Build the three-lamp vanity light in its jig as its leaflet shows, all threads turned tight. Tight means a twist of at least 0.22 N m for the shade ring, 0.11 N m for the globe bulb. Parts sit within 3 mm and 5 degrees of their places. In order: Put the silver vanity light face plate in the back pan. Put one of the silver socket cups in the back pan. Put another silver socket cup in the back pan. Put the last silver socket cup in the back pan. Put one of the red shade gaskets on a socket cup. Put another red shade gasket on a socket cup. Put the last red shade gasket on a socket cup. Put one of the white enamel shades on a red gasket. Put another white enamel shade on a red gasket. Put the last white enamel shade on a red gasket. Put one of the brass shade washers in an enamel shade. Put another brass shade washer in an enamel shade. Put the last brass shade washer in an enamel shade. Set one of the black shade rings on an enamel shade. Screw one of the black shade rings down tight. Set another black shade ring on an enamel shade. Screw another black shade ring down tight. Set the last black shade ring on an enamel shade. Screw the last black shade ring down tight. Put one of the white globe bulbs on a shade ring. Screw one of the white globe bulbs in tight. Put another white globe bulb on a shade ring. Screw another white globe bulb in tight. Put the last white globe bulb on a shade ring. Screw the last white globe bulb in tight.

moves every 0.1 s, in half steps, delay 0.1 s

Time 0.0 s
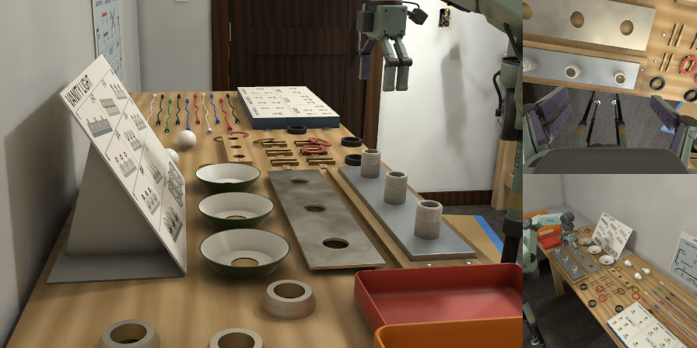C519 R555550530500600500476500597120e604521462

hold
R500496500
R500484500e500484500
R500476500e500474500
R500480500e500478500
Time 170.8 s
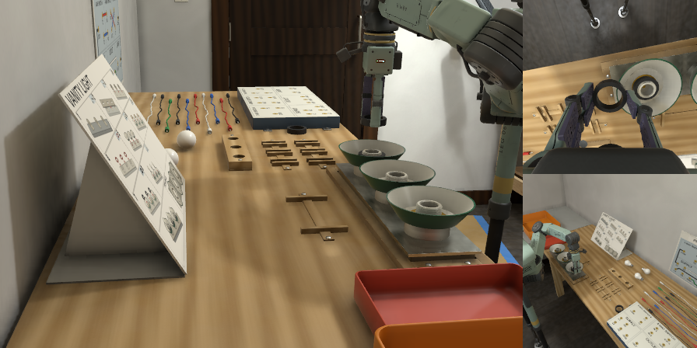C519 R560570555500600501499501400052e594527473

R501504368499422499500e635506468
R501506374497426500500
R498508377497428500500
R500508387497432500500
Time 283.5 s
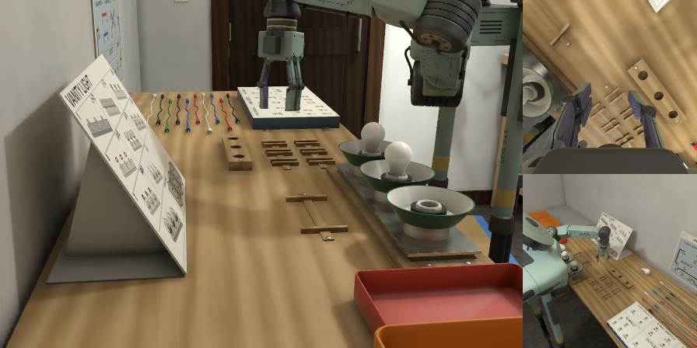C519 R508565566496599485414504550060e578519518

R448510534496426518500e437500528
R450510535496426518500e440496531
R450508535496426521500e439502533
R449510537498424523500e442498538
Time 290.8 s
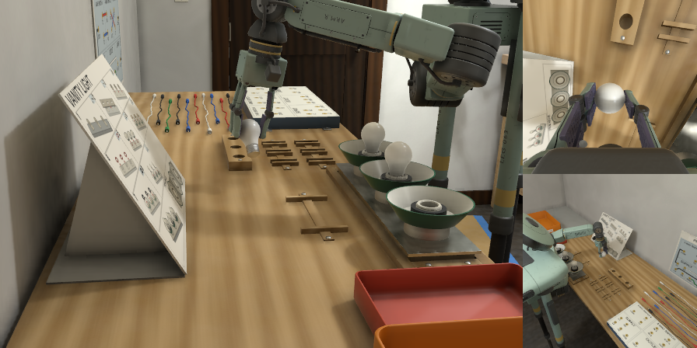C519 R496573538480598502594518529045e588533510

R584478409523492508500
R580478410523492508500
R581478409523492508500
R584478409523492508500
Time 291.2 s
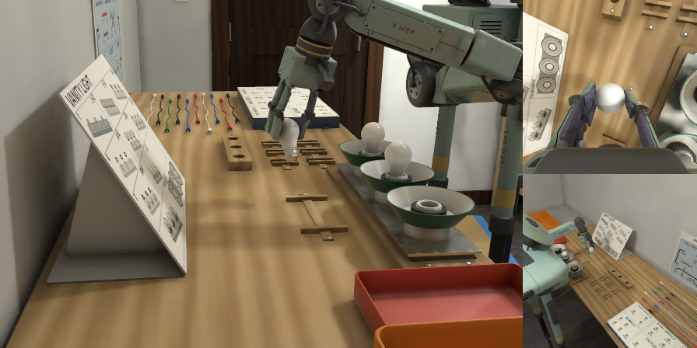C519 R514568519473595517591519538045e613541507

R585478410523492508500
R584478409523494508500
R581478412521494507500
R583478410521492507500e540498513
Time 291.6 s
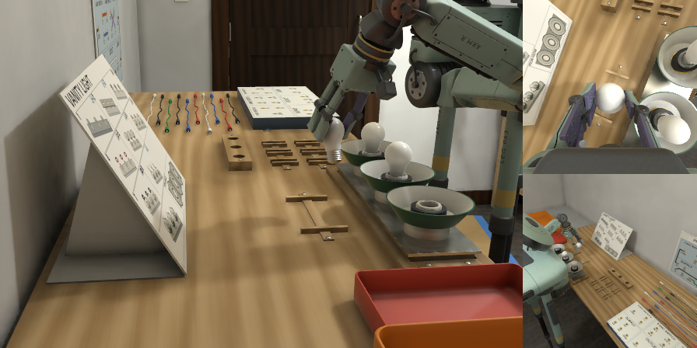C519 R532563499466588532587517546045e628548509

R583482410523492508500e536480515
R583484410523492508500e523466514
R577494416520492508500e513476510
R572502422517492508500e504484504
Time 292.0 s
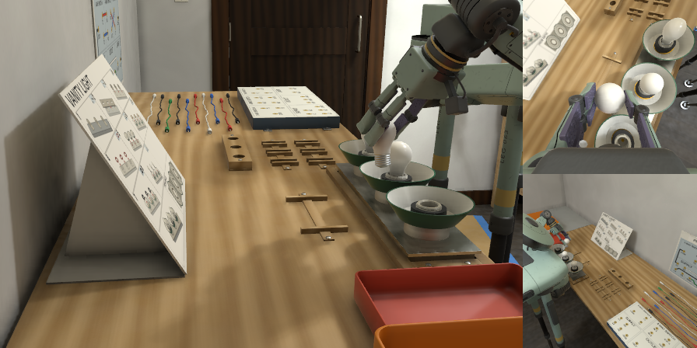C519 R550559480458580544583514554045e635546511

R563510431514494508500e493494496
R555516439512496508500e487502496
R537524458510496507500e487504493
R525526471509496503500e491502497
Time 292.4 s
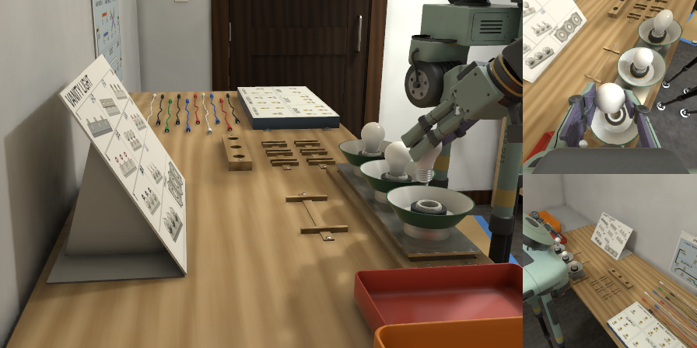C519 R563562466451571550580514559045e634544511

R511522486504498501500e499502501
R501518499
R496514504
hold
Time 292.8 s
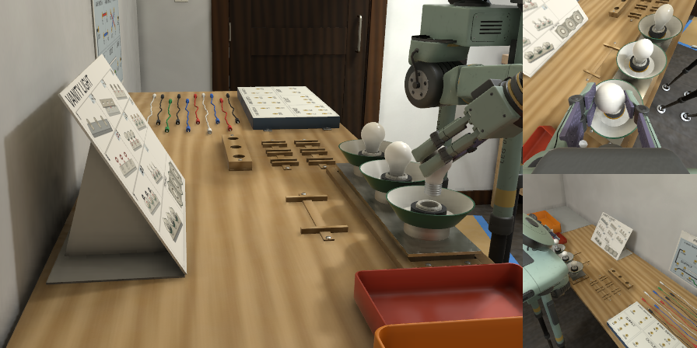C519 R565566463449569552579513560045e634545511

hold
R500500500
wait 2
R499510501
R496520502
R497526500
